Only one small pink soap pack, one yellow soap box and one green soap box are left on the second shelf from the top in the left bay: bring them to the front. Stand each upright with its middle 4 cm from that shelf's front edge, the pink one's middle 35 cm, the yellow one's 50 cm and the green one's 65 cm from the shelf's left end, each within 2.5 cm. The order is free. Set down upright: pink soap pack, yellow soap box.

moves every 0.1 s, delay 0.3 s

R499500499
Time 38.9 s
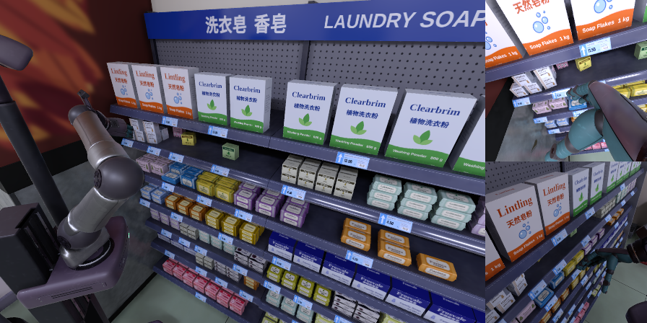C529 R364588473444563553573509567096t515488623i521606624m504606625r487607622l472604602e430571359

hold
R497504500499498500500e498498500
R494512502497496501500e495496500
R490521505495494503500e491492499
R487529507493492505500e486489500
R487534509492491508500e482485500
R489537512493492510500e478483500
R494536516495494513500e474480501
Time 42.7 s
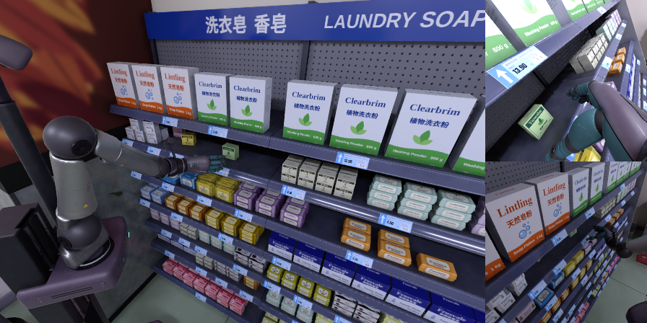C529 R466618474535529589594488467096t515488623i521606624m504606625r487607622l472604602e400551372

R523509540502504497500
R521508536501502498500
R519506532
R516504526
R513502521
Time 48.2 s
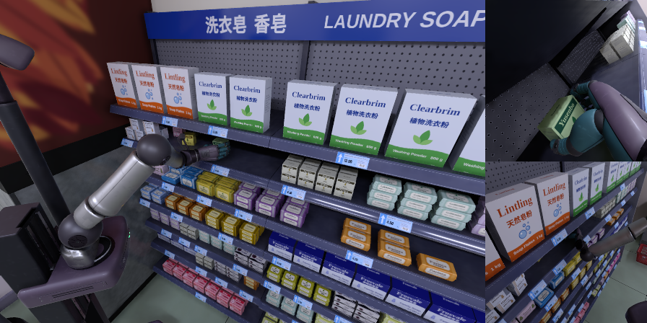C529 R472620513543511590589479460069t514506625i521591625m504588626r488586622l472587609e433575404

R493505484495501502500
R496504491
R498501495499500501500t504518499i499486500
hold
hold
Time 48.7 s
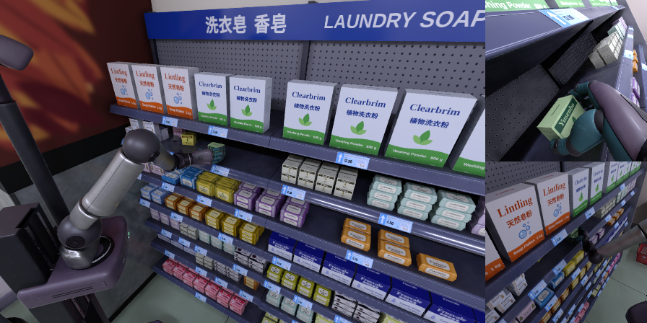C529 R467622501544519587589479459069t514506625i521591625m504588626r488586622l472587609e428568397

hold
R499502498
R499505497
R498506497
R499504497t501514499i500490500m500498499
R499502498t500505500i500497500m500499500
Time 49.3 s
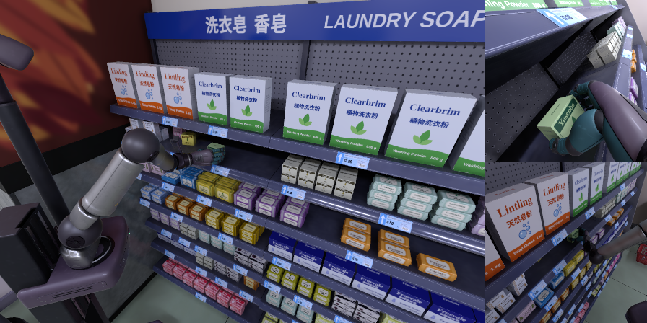C529 R467622500544520587589479460069t516506625i521591625m504588626r488585622l472587609e428568396

Rt500499500i500501500m500501500r500501500l500501500
Rt501497500i500503500m500503500r500504500l501500500
Rt501495500i500505500m500505500r500506500l500505499
Rt500493500i500506500m500507500r500510500l500510497
Rt499495500i500502500m500505500
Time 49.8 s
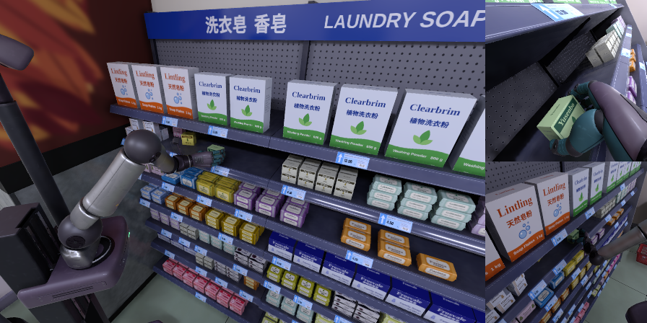C529 R466624500544520587589479460071t515505624i521592625m504589625r488585622l472587609e429569397

hold
R498499497t499494500i500503500m500506500r500507500l500505497
R494499489t500490499i500509499m500510500r500508500l500507496
R489498480r500508500
R484497473r500505500
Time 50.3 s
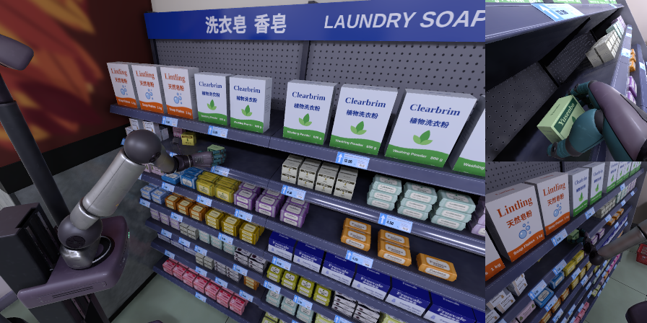C529 R466624500544520587589479460084t515497624i521597625m504596625r487596622l472597606e429569397

R480496471
R472497479500499500500
R463498491500497500500e490492499
R452498506500494500500e493497509
R445499518499492500500
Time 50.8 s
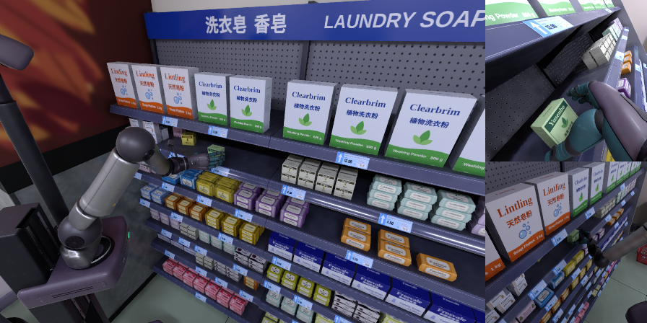C529 R462624492544520588589479460096t515488623i521606624m504606625r487607622l472604602e425565392

R444498528499489501500
R445499534499488501500
R451499541500487501500
R456499546500488501500
R462499548500489501500
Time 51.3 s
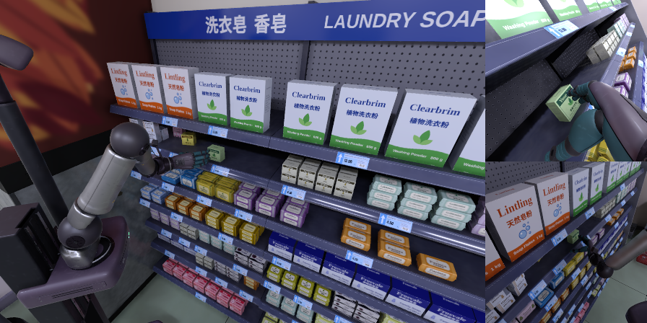C529 R442624495536521591592479468096t515488623i521606624m504606625r487607622l472604602e421563396

R466499546500491501500
R473499540500493501500
R481499531e502514525
R489499518
R495499508
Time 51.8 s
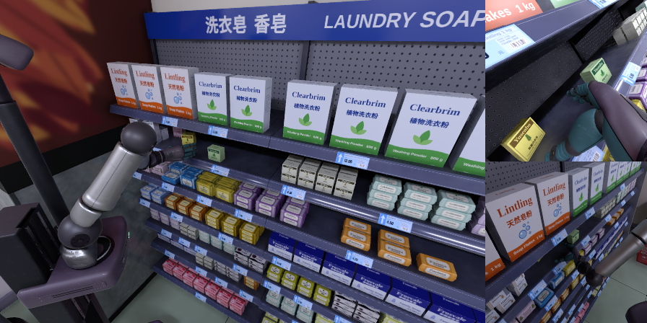C529 R423623515520522595597481484096t515488623i521606624m504606625r487607622l472604602e422568409

R498499501
hold
hold
hold
hold
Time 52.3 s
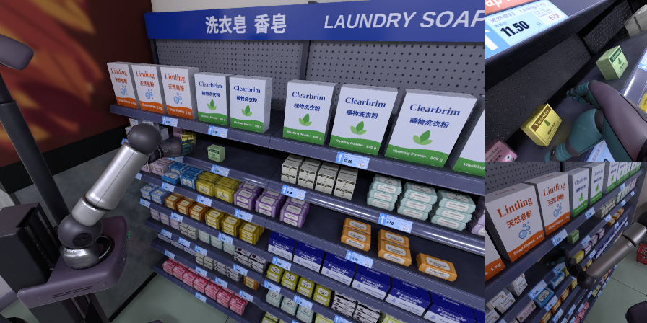C529 R418624524517522596597482487096t515488623i521606624m504606625r487607622l472604602e422571416

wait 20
R503500511500498500500
R506500523500497500500
R509501535500495500500
R509501539500494500500
R509501536
R507500530
R505500524500499499500
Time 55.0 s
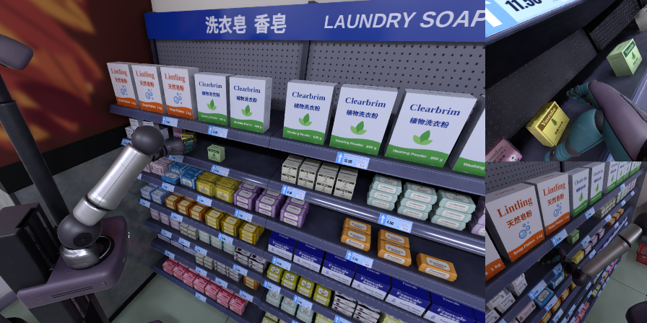C529 R420624532513522597598482491096t515488623i521606624m504606625r487607622l472604602e423574419

R504500519
R502500512
R501499505500500500500
hold
hold
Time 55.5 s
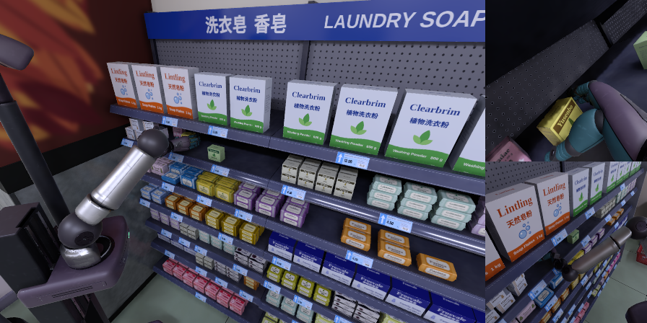C529 R423625544510522597598481494096t515488623i521606624m504606625r487607622l472604602e424579425

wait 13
Rt500516502i500490501m500490500r500489500l500493504
Rt500518502i500488501m500488500r500488500l500492505
Rt500515501i500487500m500489500r500490499
Rt500511500i500489500m500488500r500490499l501492503
R499499498t499499500i500489500m500488500r500489500l500489503
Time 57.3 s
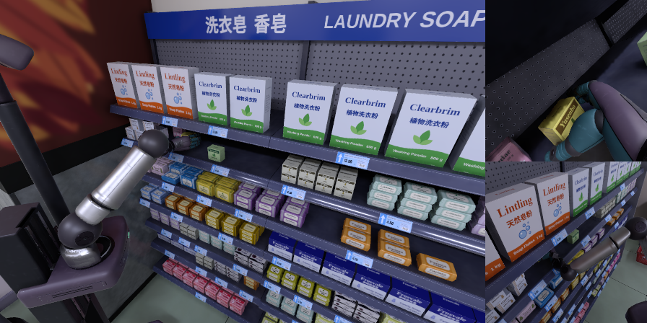C529 R424625546510522597598481494096t515488623i521605624m504606625r487606622l472604602e424580426

Rt500503500i500498500m500501500r500494500l500495502
Rt500512500i500497501m500504500
Rt500522499i500495501m500502500
R499498498501500500500t501521498i500490500m500497499
R500494497502500500500t501517499i500486500r500499500
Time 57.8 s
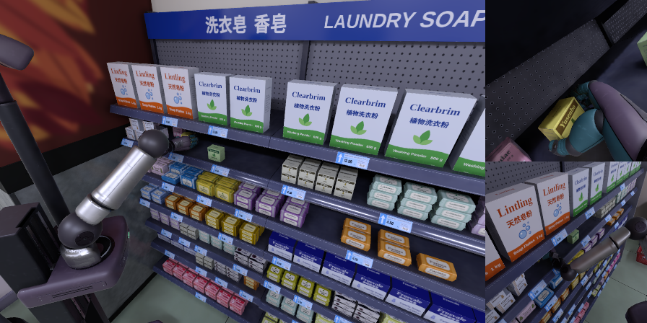C529 R424625546510522597598481494069t516504625i521588625m504586626r487586622l473585610e424580426

R500491496504500499500t501517498i500484499m500495499r500496500l500499500
R501488493505500499500i500484500m500496500
R503489488505501499500t502518498i500485500
R507491480504502499500
R510494471503506500500
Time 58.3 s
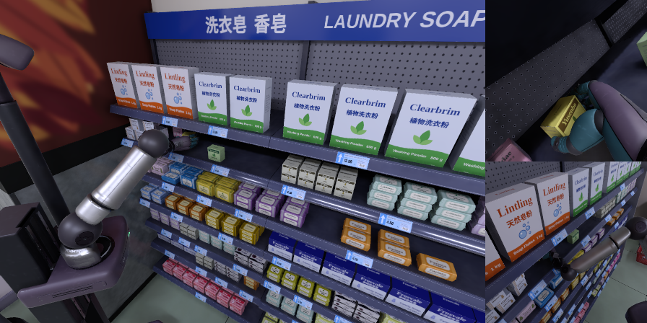C529 R424624546510521597598481494065t514510625i521591625m504589625r487586621l473587610e424580426

R512496465502511500500e501493489
R512498462500516500500t504519498i500487500m500498500e498494494
R512498463499519500500
R512499465497519501500
R511499467496517501500
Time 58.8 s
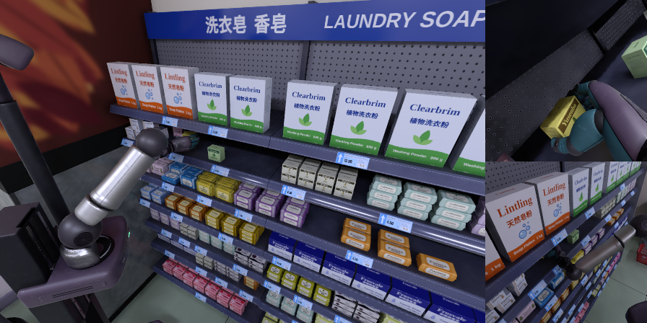C529 R427621537516515597597481487065t514509625i521590625m504588625r487585621l473587610e424577421

R510500470495514502500
R509504474496510502500
R506505481497506501500
R503504489
hold
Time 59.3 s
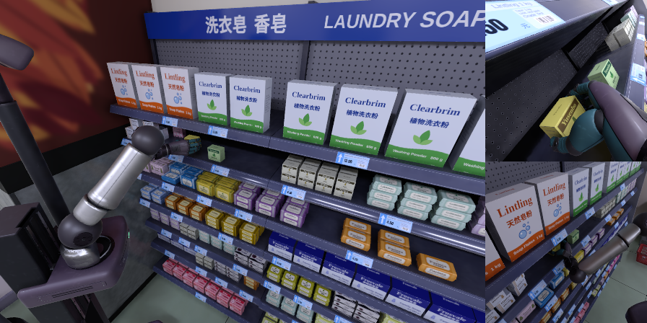C529 R434621523540520590591481464065t516509625i521590625m504588625r487585621l473587610e423574419

hold
hold
R500502497
R500504496
R500505496
R500504497t501514499i500490500
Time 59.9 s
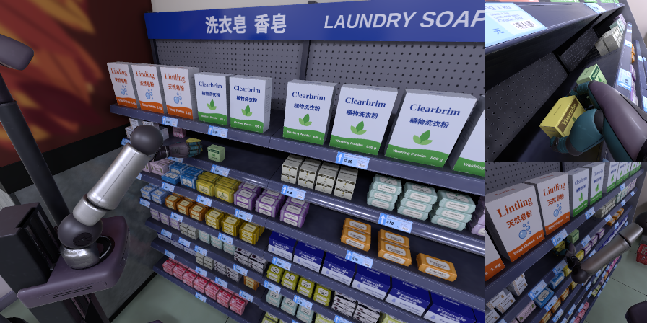C529 R436623518544522587589481460065t516509625i521590625m504588625r487585621l473587610e423573418

Rt500505500i500497500m500499500r500499500
R499501498t500499500i500501500m500501500r500501500l500501500
Rt500497500i500503500m500503500r500504500l500502500
Rt500495500i500505500m500506500r500506500l500505499
Rt500490500i500507500m500507500r500510500l500507497
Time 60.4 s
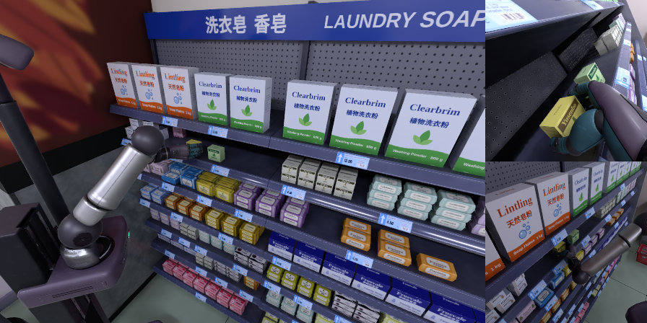C529 R436625518544522587589481459066t516509625i521591625m504588625r487585621l473587610e423574418

Rt500493500i500502500m500504500r500507500
Ri500498500m500501500l500504498
R499499497t500493500i500503501m500506500r500508500l500507497
R495498489i500506500
R489498480
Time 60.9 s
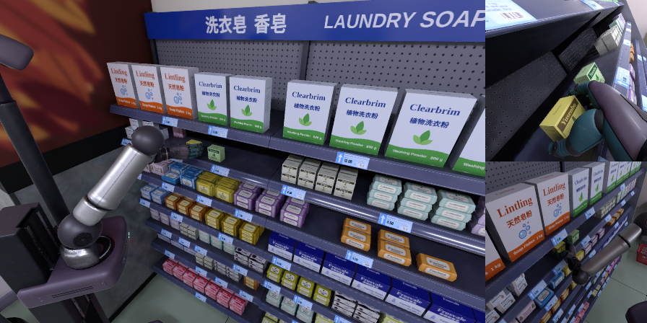C529 R436625518544522587589481460082t516500625i521598625m504595625r487594622l472593608e423574418

R483497473
R478497472
R469497478501499500500
R460498488501496500500t499505500i500501499m500495500r500495500l500496502e492497505
R450498502501491500500e491501513
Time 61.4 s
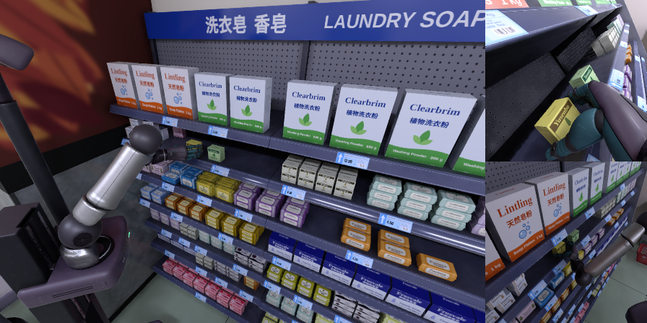C529 R433625513544522587589481460093t515492624i521598626m504601625r487602622l472601604e422572416

R445498515500487499500t500505500m500495500r500495500e491504517
R449498527500482499500t500502500i501504498l500498501
R457499535500479499500
R471499542501477499500r500499500
R483499546501476499500t500503500i500507498
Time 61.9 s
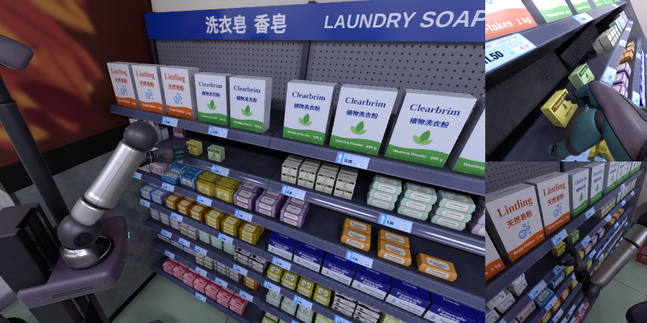C529 R416624510537522591593481467083t515497624i520595627m504597625r487597622l472597606e418570418

R497499551500476499500t500509501i500504499m500498500
R507499555500476499500t500499500i500503498m501500500
R518499558500476499500i500502499
R528499558500476499500m500501500
R535499554500479499500i500504498
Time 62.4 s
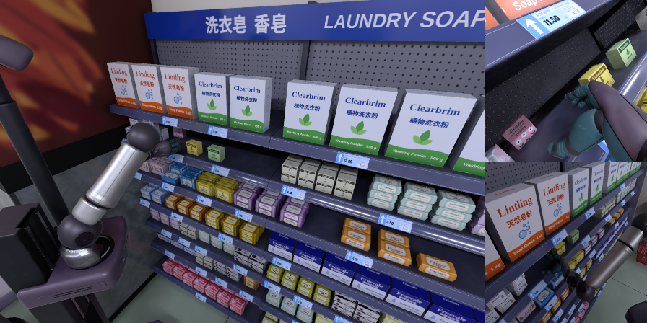C529 R403624526510521597598480495081t515500625i521597627m504595625r487596622l472596607e419573422

R539500547500482499500i500504498
R534500537499488499500i500506498
R527500528499493499500t500507501i500505499m500498500
R516499516t501515501i500501500m500496500
Rt501519501i500496501m500495500
